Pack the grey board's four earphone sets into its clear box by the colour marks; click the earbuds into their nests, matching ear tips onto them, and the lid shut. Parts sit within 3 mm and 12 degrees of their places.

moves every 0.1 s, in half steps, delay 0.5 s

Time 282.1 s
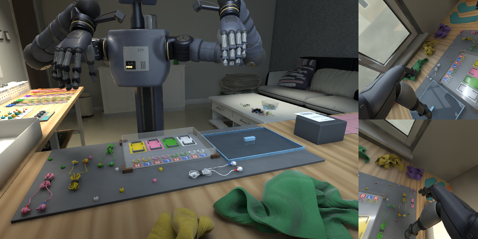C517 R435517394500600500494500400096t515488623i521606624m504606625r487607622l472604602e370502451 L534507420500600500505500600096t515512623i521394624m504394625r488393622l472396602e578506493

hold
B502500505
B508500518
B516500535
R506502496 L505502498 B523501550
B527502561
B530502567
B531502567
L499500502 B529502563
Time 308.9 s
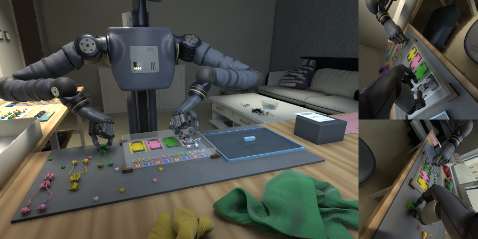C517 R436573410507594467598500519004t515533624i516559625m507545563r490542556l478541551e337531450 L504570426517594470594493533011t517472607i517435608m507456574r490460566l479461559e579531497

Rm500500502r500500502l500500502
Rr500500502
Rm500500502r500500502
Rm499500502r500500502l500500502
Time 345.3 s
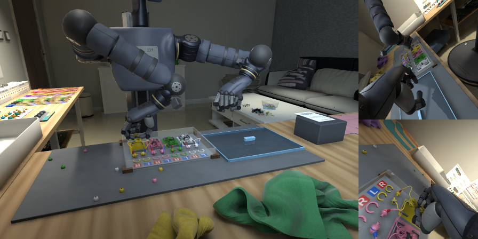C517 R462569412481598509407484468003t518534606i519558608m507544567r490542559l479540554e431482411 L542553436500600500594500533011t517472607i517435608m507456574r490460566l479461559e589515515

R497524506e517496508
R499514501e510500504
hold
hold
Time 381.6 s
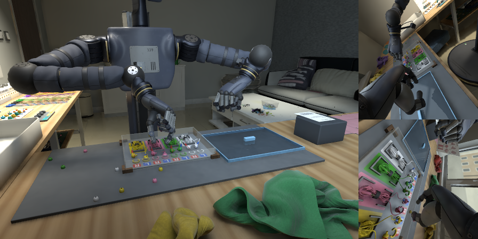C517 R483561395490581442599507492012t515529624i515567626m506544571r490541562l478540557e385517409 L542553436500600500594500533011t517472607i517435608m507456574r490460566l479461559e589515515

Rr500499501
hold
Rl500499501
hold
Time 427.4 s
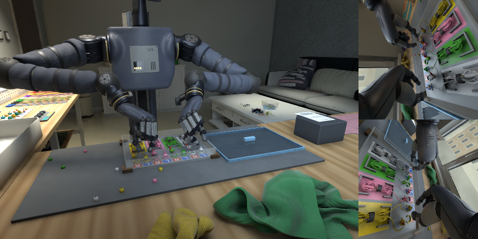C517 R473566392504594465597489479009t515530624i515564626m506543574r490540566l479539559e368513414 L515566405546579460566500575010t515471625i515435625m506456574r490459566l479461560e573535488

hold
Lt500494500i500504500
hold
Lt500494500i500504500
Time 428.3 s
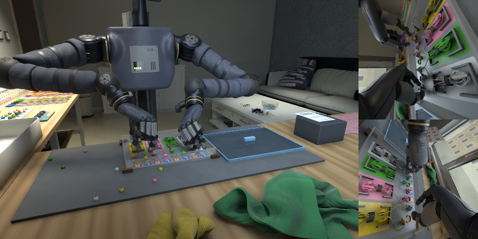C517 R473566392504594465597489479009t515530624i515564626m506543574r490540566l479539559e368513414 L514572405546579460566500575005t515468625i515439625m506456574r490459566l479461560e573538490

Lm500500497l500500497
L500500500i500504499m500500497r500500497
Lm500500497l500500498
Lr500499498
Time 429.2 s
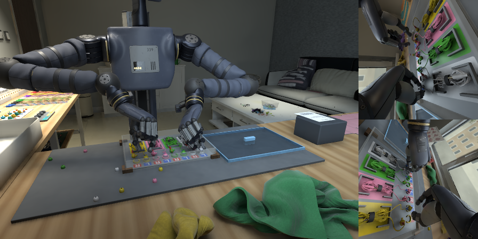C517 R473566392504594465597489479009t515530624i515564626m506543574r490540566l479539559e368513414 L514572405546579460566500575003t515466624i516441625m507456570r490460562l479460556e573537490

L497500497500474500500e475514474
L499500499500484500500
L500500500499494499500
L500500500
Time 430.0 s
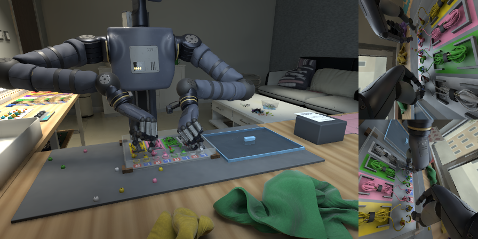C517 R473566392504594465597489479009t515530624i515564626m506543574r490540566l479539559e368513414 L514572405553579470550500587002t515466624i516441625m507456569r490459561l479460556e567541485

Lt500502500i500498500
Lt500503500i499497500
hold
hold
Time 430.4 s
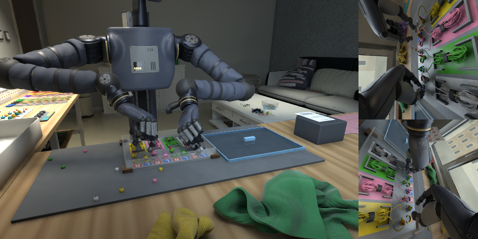C517 R473566392504594465597488479009t515530624i515564626m506543574r490540566l479539559e368513414 L514572405553579469549500587002t515466625i516441625m507456569r490459561l479460556e567541485

Li500499500m500500502r500500502l500500502
Lr500501503
Lm500500502l500501502
Lm500500502r500500502l500500502
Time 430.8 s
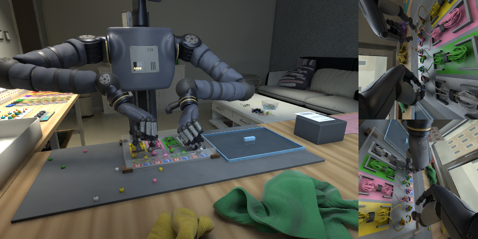C517 R473566392504594465597489479009t515530624i515564626m506543574r490540566l479539559e368513414 L514572405553579469549500587006t515468625i516439626m507456569r490459561l479460556e567541485

Lt500499500m500500502r500500502
Lm500500502
R500496500 L500496500l501500501
R500478500 L500478500m500500502
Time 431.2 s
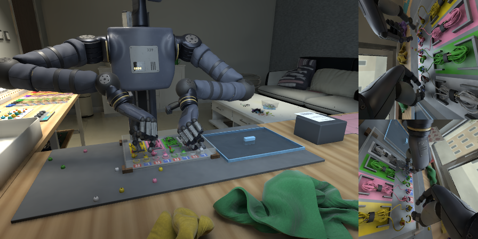C517 R473566392504594465597489479009t515530624i515564626m506543574r490540566l479539559e368513414 L514572405553579469549500587008t515470625i515438626m507456570r490459563l478461557e567541485

R500462500 L500462500
R500470500 L500472500
L500490500
hold
hold
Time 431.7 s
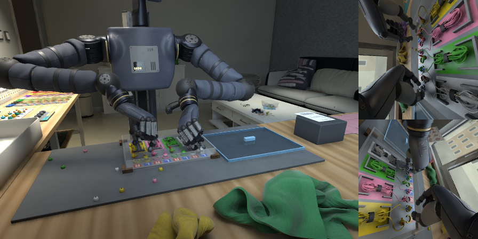C517 R473565392504594465597489479009t515530624i515564626m506543574r490540566l479539559e368513414 L514571405553579469549500587007t515469625i515437626m507456573r490460566l479461559e567541485

Rt500499500i500502500
Rt499490502i499513502
Rt499476502i499527501
Rt500466500i500534499
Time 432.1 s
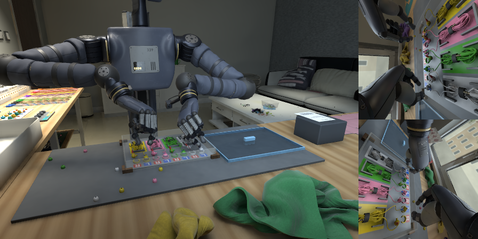C517 R473560392504594465597489479009t515530624i515564626m506543574r490540566l479539559e368511414 L514566405553579469549500587007t515469625i515437626m507456575r490460566l479461560e568539483

Rt501468497i501529496
hold
hold
hold
hold
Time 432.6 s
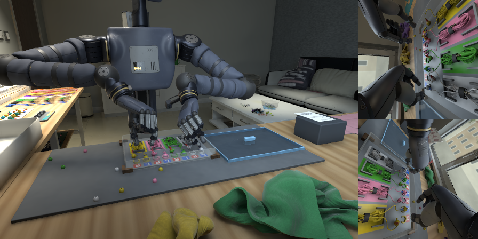C517 R473560392504594465597489479026t514520626i514577628m506543574r490540566l479539559e368511414 L515566405553579469549500587007t515469625i515437626m507456575r490460566l479461560e568539483

R523500508508510500500t500513501i500492501 L507478504503500503500
R550502514518524498500t500516500i500489501e560506476 L521458506506500508500
R582504524527542497500t500514498i500488501 L559456513512500519500
R600504530531558496500t500510493i500487492 L594466524518500533500
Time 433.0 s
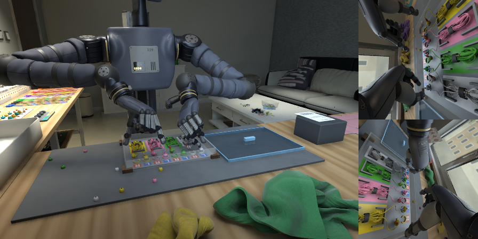C517 R473560392504594465597489479071t515488623i515606624m506543574r490540566l479539559e368511414 L515566405553579469549500587007t515469625i515437626m507456575r490460566l479461560e568539483

R605504534528570493500t500512486i500486486 L617472532523500543500
R595504533524578492500t501510485i501488483 L623476535526500546500
R583504528517580494500t501511489i501490490e639524509 L622476533526500546500
R570506524511574494500t501510495i501490496e627520519 L614476529524498544500
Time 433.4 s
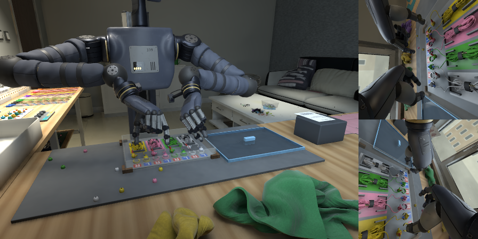C517 R480561394501597474594490466054t515501624i515596625m506543574r490540566l479539559e374511411 L517561406550582472550500587007t515469625i515437626m507456575r490460566l479461560e570537484

R553510519505556494500i501490499e594516522 L590482523518498536500
R533514511503538497500t501509500i501495500 L560488515514500524500
R513510504501518499500i501495500 L529494507508500512500
Rt500500499i501495498m500500499r500500499
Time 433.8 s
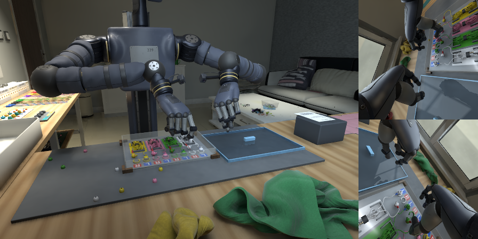C517 R501562401498600495563497423031t516515609i516578609m506543574r490540566l479539559e402519408 L541556413523597488550499587007t515469625i515437626m507456575r490460566l479461560e584526502

R499500501500500500500t499497500i500497500m501500500r500500501
Rt500500499m500500501
Rt500502499i500497499m500500501r500501500
Rt501511496i502489495m500500497r500500498l500500498
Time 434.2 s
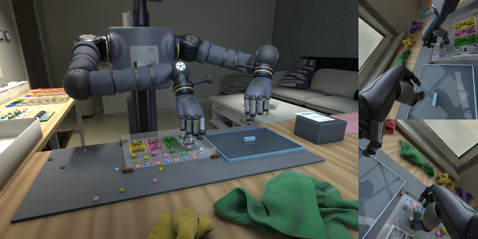C517 R511564405500600500531500405015t517526607i517569608m506543574r490540566l479539559e423522412 L558553418500600500549500587007t515469625i515437626m507456575r490460566l479461560e588518513

Rt500502500i500499500m500500499r499500500l500500501
Rt500499501i499504502m500500501r500500501l500500501
hold
Rt500498501m500500501
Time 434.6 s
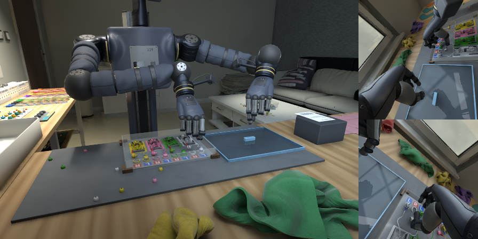C517 R511564405500600500530500405013t517526606i517565608m506543574r490540566l479539559e424523412 L558553418499600500549500587007t515469625i515437626m507456575r490460566l479461560e588518514

R501502501
R506516508
R511530518
R509534519
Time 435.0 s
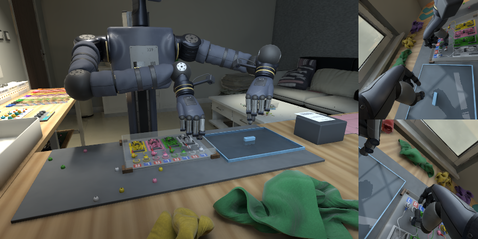C517 R511564405500600500530500405009t517530605i518563607m506543574r490540566l479539560e424523412 L558553418499600500549500587007t515469625i515437626m507456575r490460566l479461560e588518514

R506532514
R502528507
R501522501
R500514500
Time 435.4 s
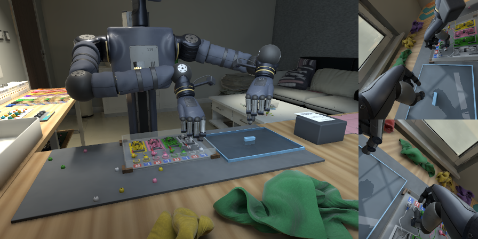C517 R512567406500600500530500405011t517529606i517565608m506543574r490540566l479539560e424523413 L558553418499600500549500587007t515469625i515437626m507456575r490460566l479461560e588518514

hold
Ri499502502
Ri499502503
R500506503i499503503
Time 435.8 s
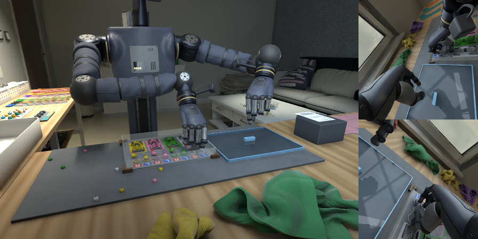C517 R513573409500600500530500405010t517529606i518564607m506543574r490540566l479539560e426527415 L558553418499600500549500587007t515469625i515437626m507456575r490460566l479461560e588518514

R500488503
R499468501i499503503e502478491
R493450496i500501501
R477446490i500499499
R440464477
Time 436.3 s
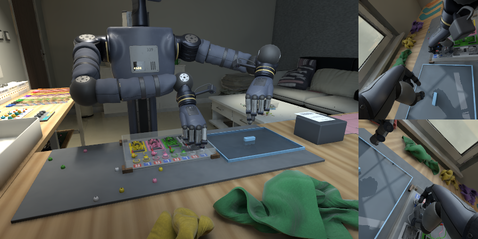C517 R513573408501600499530499405010t517529606i518564606m506543574r490540566l479539560e426528415 L557553418500600500549500587007t515469625i515437626m507456575r490460566l479461560e588518514

R406486463
R386500455e383496482
R382500454e374490490
R382500454e375488499
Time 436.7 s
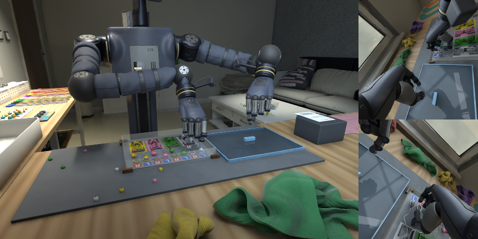C517 R512566408500600500530500405012t517529606i517567609m506543574r490540566l479539560e426524413 L558553418499600500549500587007t515469625i515437626m507456575r490460566l479461560e588518514

R391502459e383490509
R417508469e411494514
R448510479
R477508490
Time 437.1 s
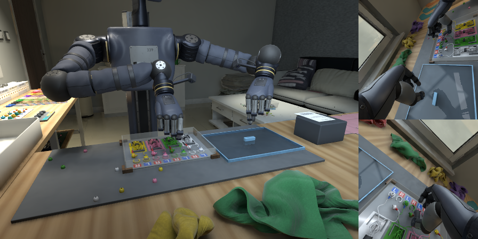C517 R492563400500600500530500405011t517528606i517566608m506543574r490540566l479539560e408523409 L558553418499600500549500587007t515469625i515437626m507456575r490460566l479461560e588518514

hold
hold
R500500500
hold
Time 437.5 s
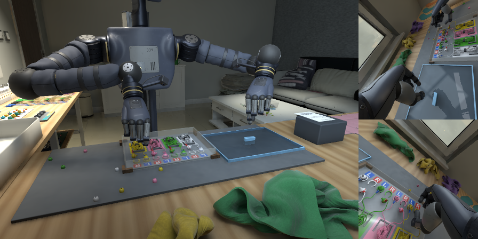C517 R471564393500600500530500405011t517528606i517566608m506543574r490540566l479539560e384521411 L557552418499600500549500587007t515469625i515437626m507456575r490460566l479461560e588518514

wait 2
R505516510
R511532518
R511538518
R508534512
R503528508
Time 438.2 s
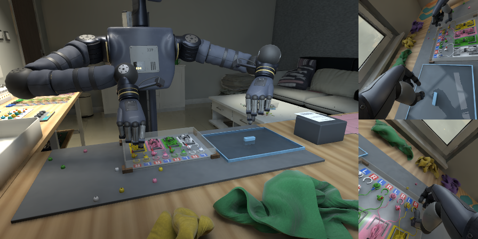C517 R470564392500600500530500405011t517528606i517566608m506543574r490540566l479539560e381521411 L558553418499600500549500587007t515469625i515437626m507456575r490460566l479461560e588518514

R500522503
R499516501
hold
Ri500500502
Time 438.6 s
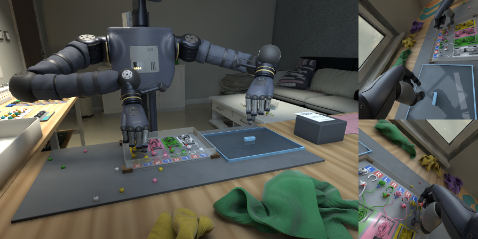C517 R471570394500600500530500405011t517528606i517566608m506543574r490540566l479539560e382524412 L558553418499600500549500587007t515469625i515437626m507456575r490460566l479461560e588518514

hold
R499506504i499501503 L496500499t501503500i500498500
R499486504 L474504495500498497500
R497462503i499501503e501476490 L446508491497494494500t500502500
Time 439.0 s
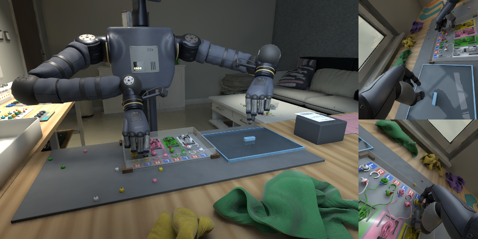C517 R472573395501600499530499405011t517528606i518565606m506543574r490540566l479539560e383526413 L557553418499600500549500587007t515469625i515437626m507456575r490460566l479461560e588518514

R491438498i500500501e497464489 L412512487497490492500
R479426494i500499499e483460492 L389516482495488490500
R443434483500498500500e442462507 L375518480494486489500
R410450471e409462522 L370518478495486487500
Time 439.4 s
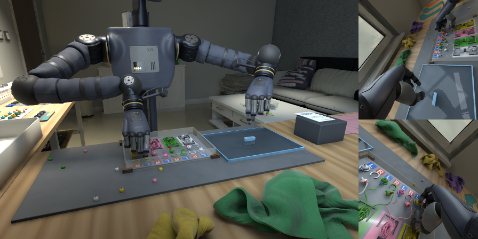C517 R472573395501600499530499405011t517529606i517566607m506543574r490540566l479539560e383526413 L557553418500600500549500587009t515470625i515436626m507456575r490460566l479461560e588518514

R410464471500498500500 L372516480495486487500
R434474480 L380516479495486490500
R467486489 L407514485495488493500
L439510490497492494500
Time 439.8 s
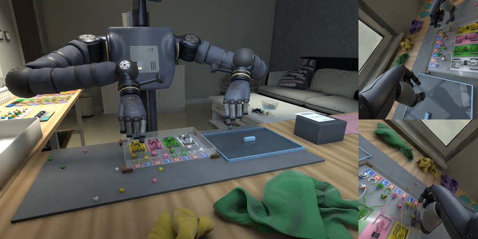C517 R468560394500600500530500405011t517529606i517566609m506543574r490540566l479539560e381520411 L537556414506600498542499591010t515471625i515435626m507456575r490460566l479461560e586522506

L469504496
L490502499
L500500500
hold
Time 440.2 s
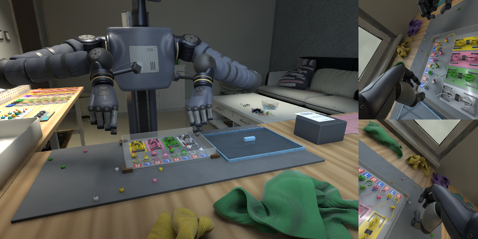C517 R452553389500600499531499405011t517529606i517566608m506543574r490540566l479539560e364513416 L511560410514599496533499595010t515471625i515435626m507456575r490460566l479461560e575532487

hold
hold
hold
L501516501
L501532501e502506510
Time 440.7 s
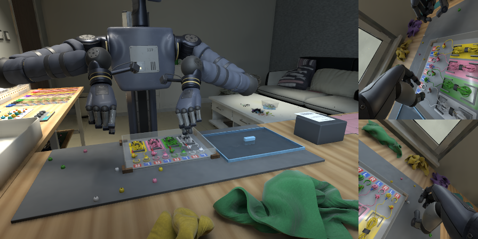C517 R451553389500600500532500405011t517529606i517566608m506543574r490540566l479539560e363513417 L506560409516599495530500595010t515471625i515435626m507456575r490460566l479461560e568535480

L500538500
L500536500
L500534500
L501530501
L501518501
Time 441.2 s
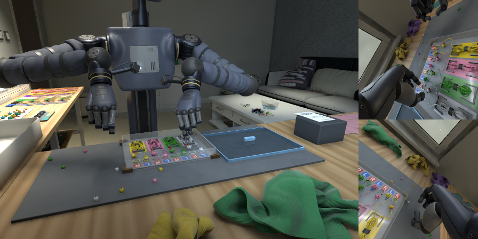C517 R451553389500600500532500405011t517529606i517566608m506543574r490540566l479539560e363513417 L506563409516599495530500595010t515471625i515435626m507456575r490460566l479461560e568535480

hold
hold
Lt500494500i500505500
Li500506500
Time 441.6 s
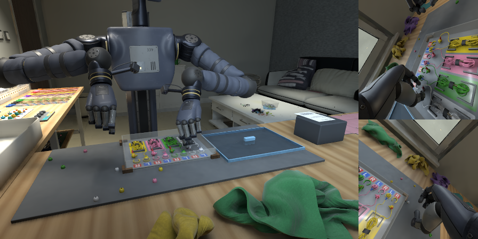C517 R451553389500600500532500405011t517529606i517566608m506543574r490540566l479539560e363513417 L506570409516599495530500595010t515471625i515435626m507456575r490460566l479461560e568538483

Lt500494500i500506500
Lt500494500i501506500
Lt500497499i500504499
Lt501495498i501506498m500500497r500500498l500500498
Lr500500497
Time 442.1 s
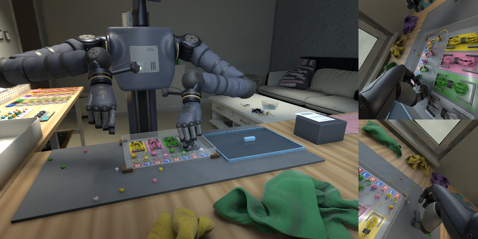C517 R451553389500600500532500405011t517529606i517566608m506543574r490540566l479539560e363513417 L506572409516599495530500595007t515469625i515438626m507456575r490460566l479461560e568538483

Lt501492498i501507498m500500497l500500497
Lm500500497r500500497
Li501507498m500500497l500499498
Lt500492498m500500497r500499498l500499498
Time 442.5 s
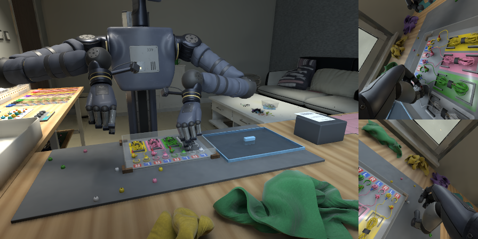C517 R451553389500600500532500405011t517529606i517566608m506543574r490540566l479539560e363513417 L506572409516599495530500595002t515466625i516441626m507456575r490460566l479461560e568538483

Lr500499498
L499498499m500500498
L499494499499502499500
L499490501497516494500
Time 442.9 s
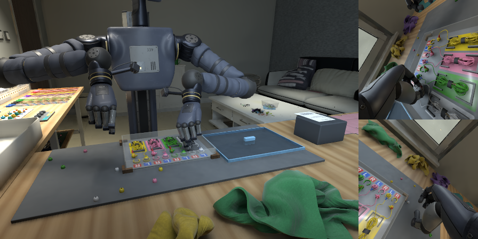C517 R451553389500600500532500405011t517529606i517566608m506543574r490540566l479539560e363513417 L506572409516599495530500595002t515465625i516442626m507456570r490460562l479461556e568538483

L499488504494534492500
L499490504491556486500
L499494504488574484500
L499498504484582482500t501492498i501509498l500500499
